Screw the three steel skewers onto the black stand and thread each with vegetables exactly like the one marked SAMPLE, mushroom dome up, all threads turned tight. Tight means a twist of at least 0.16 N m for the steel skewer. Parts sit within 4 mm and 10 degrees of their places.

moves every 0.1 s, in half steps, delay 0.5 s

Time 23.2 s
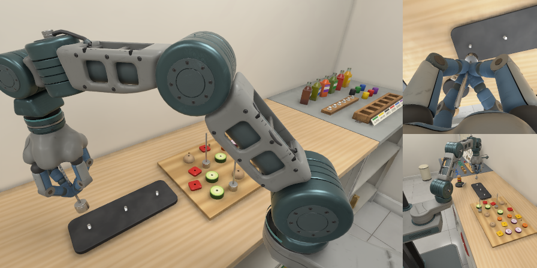C531 R427593343500600500592500461000t500487655i508500653m500505651r492500653e498524328

R503522499
R503516497
R506512496
R508508495
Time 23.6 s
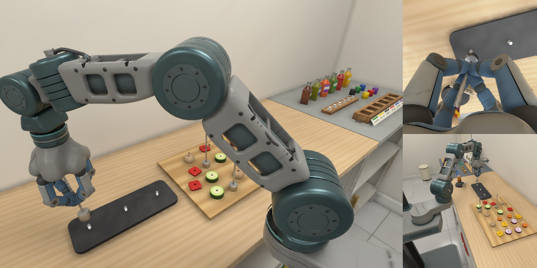C531 R426603344500600500592500461000t500487655i508500653m500505651r492500653e496527329

R506504496
hold
hold
hold
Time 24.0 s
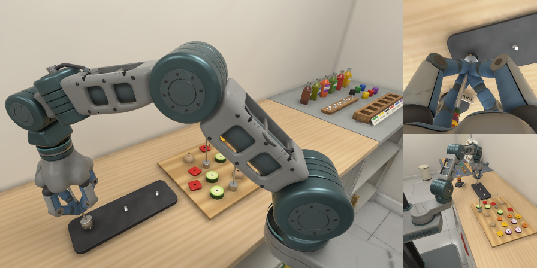C531 R426609344500600500592500461000t500487655i508500653m500505651r492500653e495528330

R495502502500528500500
R495502502500560500500
R495502502500586500500
R495502502500602500500
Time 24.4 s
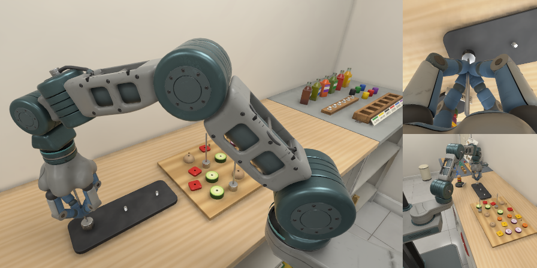C531 R428610343500600500592500461000t500487655i508500653m500505651r493500652e496527330

R497502503500612500500
R497502503501614498500
R499502504501614498500
R500502504500614500500
